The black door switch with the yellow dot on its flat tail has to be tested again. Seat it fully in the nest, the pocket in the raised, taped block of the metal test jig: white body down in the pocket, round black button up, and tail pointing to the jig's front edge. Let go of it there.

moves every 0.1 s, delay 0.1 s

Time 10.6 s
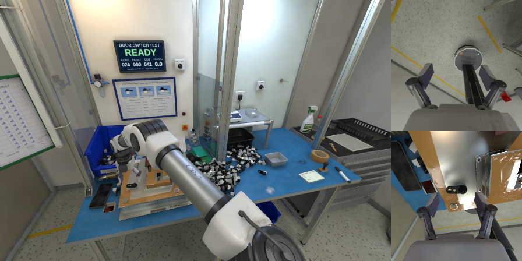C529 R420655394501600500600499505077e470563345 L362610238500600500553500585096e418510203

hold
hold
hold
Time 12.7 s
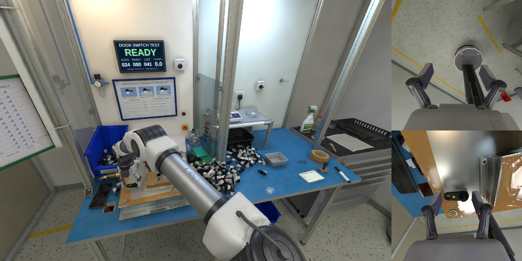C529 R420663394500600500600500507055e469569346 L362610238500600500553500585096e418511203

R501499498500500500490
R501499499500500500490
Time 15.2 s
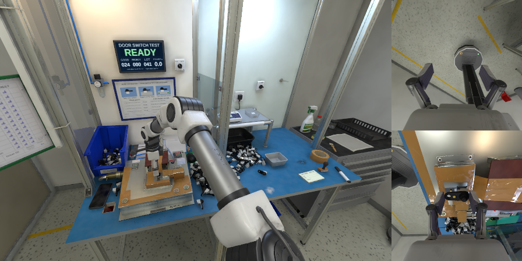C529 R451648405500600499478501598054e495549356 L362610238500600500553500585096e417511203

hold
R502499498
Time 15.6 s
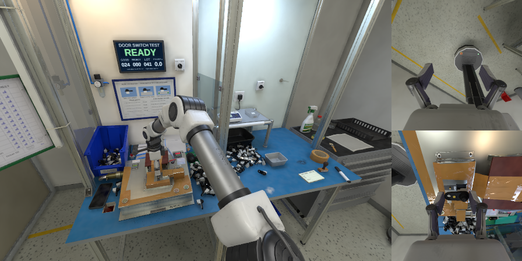C529 R452648406500600500477500597054e496549357 L362610238500600500553500585096e417511203

hold
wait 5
R500502498500501500500
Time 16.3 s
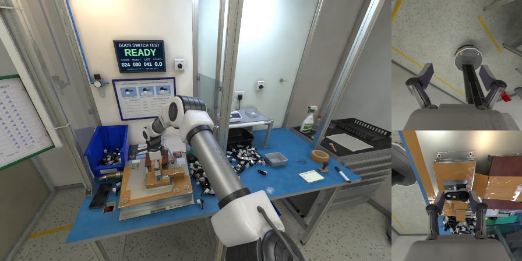C529 R452648406500600500477500597054e496549357 L362610238500600500553500585096e417511203

R500506498
R500508498500501500500
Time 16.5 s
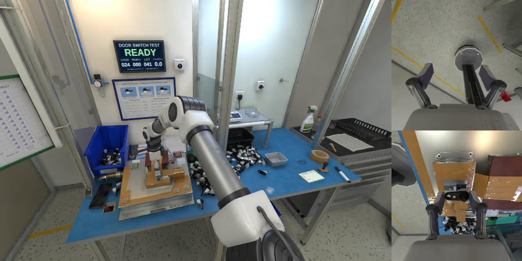C529 R452649406500600500478500597054e496549357 L362610238500600500553500585096e417511203

R500508498500501500500
R501508497
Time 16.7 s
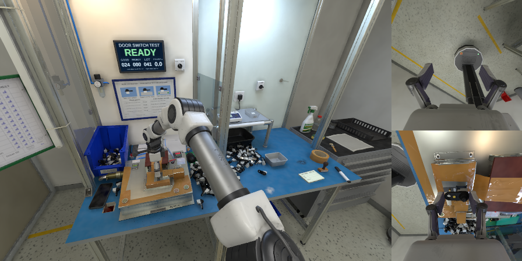C529 R452651406500600500478500598054e496550357 L362610238500600500553500585096e417511203

R501508497
R501508498
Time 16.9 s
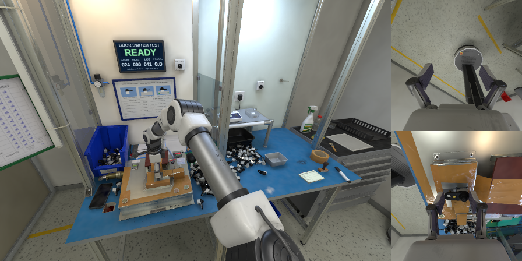C529 R452653406500600500479500598054e495552357 L362610238500600499553500585096e417511203

R501508498
R501508498
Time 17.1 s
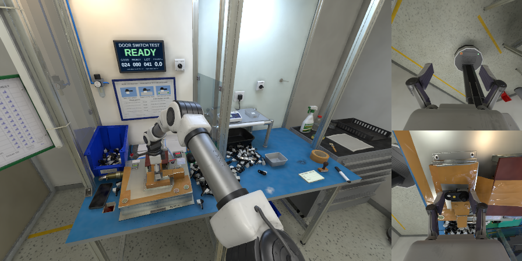C529 R452654406500600500479500598054e494553357 L362610238500600500553500585096e417511203

R500506498
R500504499
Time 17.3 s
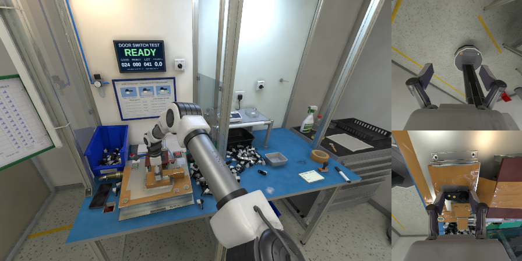C529 R452656406500600500479500598054e494554358 L362610238500600500553500585096e417511203

R501503498
R501501498
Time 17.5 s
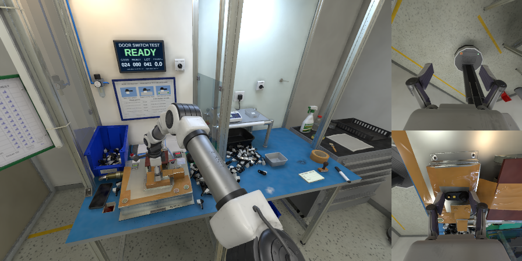C529 R452657406500600500478501598054e493555358 L362610238500600500553500585096e417511203

hold
hold
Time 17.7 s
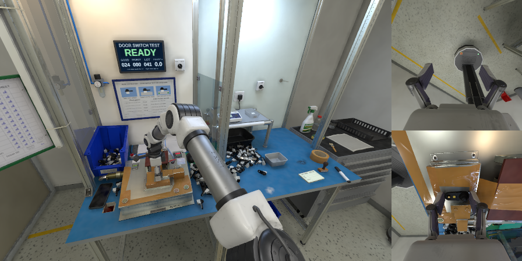C529 R452657406500600500478500598054e493555358 L362610238500600500553500585096e417511203

R501501498500500500510
hold
hold
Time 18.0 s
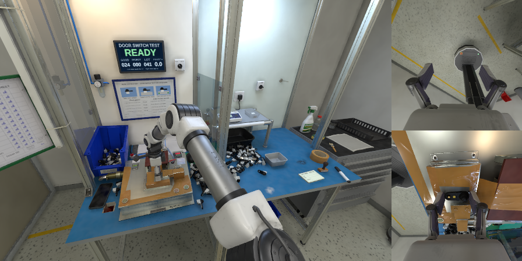C529 R452657406500600499478501598054e493555358 L362610238500600500553500585096e417511203

hold
R501496498
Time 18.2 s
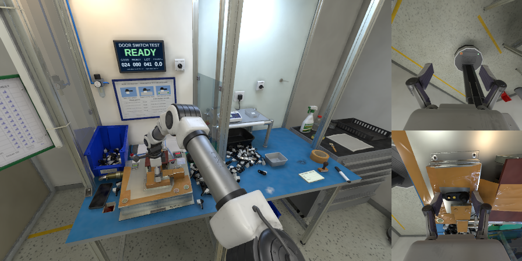C529 R452658406500600499478501598064e493555358 L362610238500600499553500585096e417511203

R501491498
R501484498
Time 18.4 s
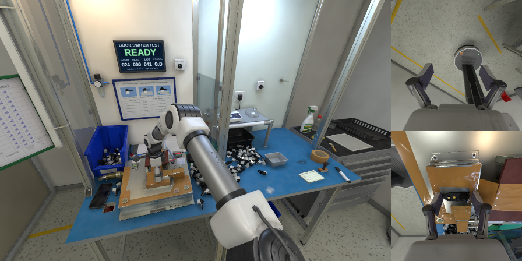C529 R452658405500600499478501598064e493555358 L362610238500600499553500585096e417511203

R502473496
R504464493500500500532
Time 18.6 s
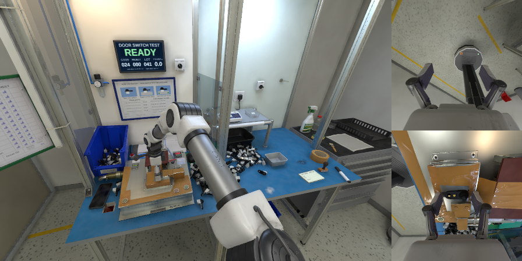C529 R452656406500600499479501598064e494553358 L362610238500600499553500585096e417511203

R508458488
R512456483
